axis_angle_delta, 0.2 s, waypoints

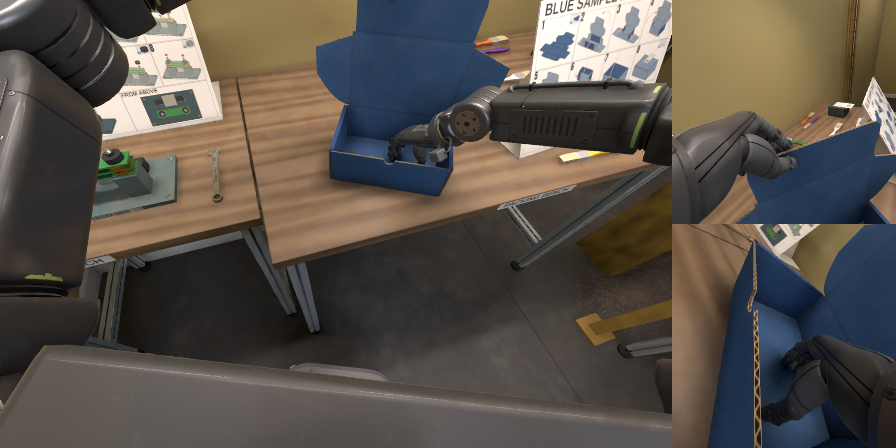R 585 -103 14, 1 0 -100, 67 75 0, 59, tips 12 3 105, 17 74 105, 3 75 105, -10 76 102, -23 76 91. L 684 -24 301, 12 -59 -80, -97 11 -22, 0, tips 13 -33 104, 21 -44 106, 4 -43 104, -8 -37 47, -18 -35 43. Base. Head 6 57. Camera 118 9 467, 54 5 -84, 10 -99 0

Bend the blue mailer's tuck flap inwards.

right position: 0.0 -0.2 -1.2; rotation: -0.32 0.92 0.23 0.5; gripper: 5.9; thumb: 0.1 0.1 -0.1; index: 0.1 0.0 0.0; middle: 0.0 0.0 0.1; ring: 0.0 0.0 0.0; little: 0.0 0.1 -0.1
left position: -0.6 -0.2 -0.9; rotation: -0.14 -0.99 0.03 10.6; thumb: 0.2 -2.1 -0.9; index: -0.4 1.1 -0.5; middle: 0.0 0.4 -0.2; ring: 0.0 0.1 0.0; little: 0.0 0.0 0.1
base: 0.0 0.0 0.0
